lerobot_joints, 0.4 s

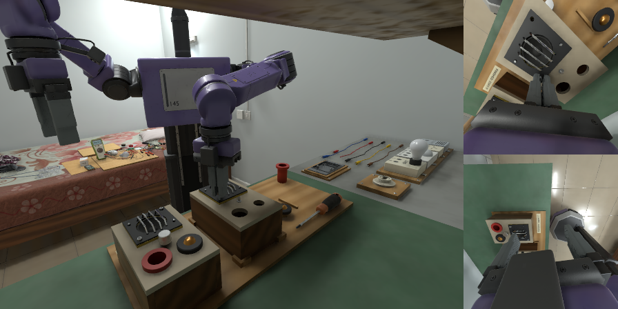R joints 145 39 31 87 -20 -94 111, 542 -307 1096, 0 0 -100, -87 -50 0, 94. L joints 96 5 74 65 -49 -95 44, 560 -20 933, 0 0 -100, 68 74 0, 8. Torso joints 760. Camera 1036 -143 1184, -90 30 -32, 32 95 -4
{"right_j1.pos": 144.6, "right_j2.pos": 38.6, "right_j3.pos": 31.4, "right_j4.pos": 87.4, "right_j5.pos": -20.4, "right_j6.pos": -93.6, "right_j7.pos": 110.7, "right_grip.pos": 100, "left_j1.pos": 96.3, "left_j2.pos": 5.3, "left_j3.pos": 74.3, "left_j4.pos": 65.3, "left_j5.pos": -49.3, "left_j6.pos": -94.6, "left_j7.pos": 43.9, "left_grip.pos": 8, "t1.pos": 759.8}

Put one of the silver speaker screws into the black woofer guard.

{"right_j1.pos": 144.6, "right_j2.pos": 38.6, "right_j3.pos": 31.3, "right_j4.pos": 87.5, "right_j5.pos": -20.5, "right_j6.pos": -93.5, "right_j7.pos": 110.7, "right_grip.pos": 100, "left_j1.pos": 94.7, "left_j2.pos": 5.3, "left_j3.pos": 75.3, "left_j4.pos": 65.0, "left_j5.pos": -51.1, "left_j6.pos": -94.8, "left_j7.pos": 44.0, "left_grip.pos": 0, "t1.pos": 760.5}
